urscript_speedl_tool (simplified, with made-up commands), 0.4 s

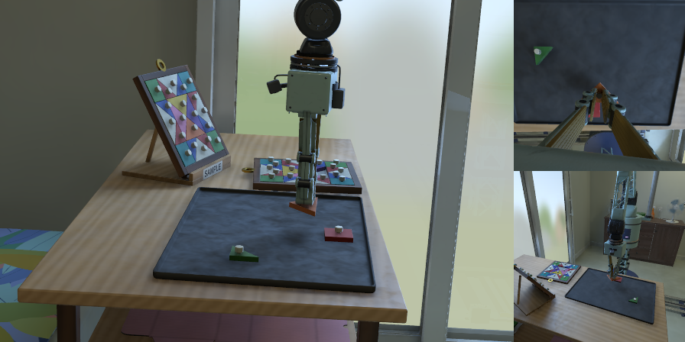R 115 446 1608, -1 100 -1, 20 1 98, 13. Camera 1293, 1 25 97, 100 -4 0

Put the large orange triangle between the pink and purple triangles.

speedl(in_tool([0.016, 0.222, 0.002, 0.01, -0.02, -0.06]), a=5)
rq_move(242)
